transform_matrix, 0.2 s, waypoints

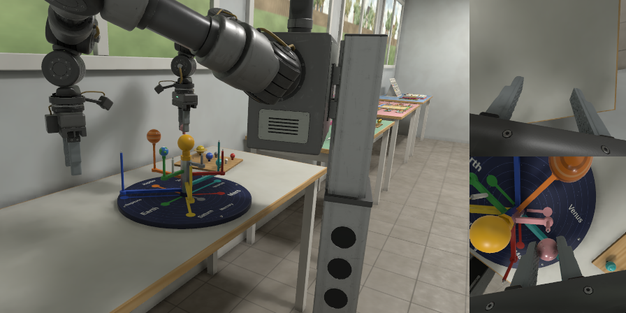R 445 -134 234, 0 0 -100, 74 -68 0, 25. L 473 371 231, 0 0 -100, -77 64 0, 65. Base. Camera -93 995 469, 29 -92 -26, -95 -30 3
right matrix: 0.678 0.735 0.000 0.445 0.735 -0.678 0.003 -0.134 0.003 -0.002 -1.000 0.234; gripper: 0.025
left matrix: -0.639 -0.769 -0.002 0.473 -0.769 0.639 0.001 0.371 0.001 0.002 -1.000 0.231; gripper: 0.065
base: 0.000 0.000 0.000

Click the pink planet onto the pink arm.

right matrix: 0.678 0.735 0.000 0.445 0.735 -0.678 0.003 -0.134 0.003 -0.002 -1.000 0.219; gripper: 0.014
left matrix: -0.639 -0.769 -0.002 0.474 -0.769 0.639 0.001 0.372 0.001 0.002 -1.000 0.231
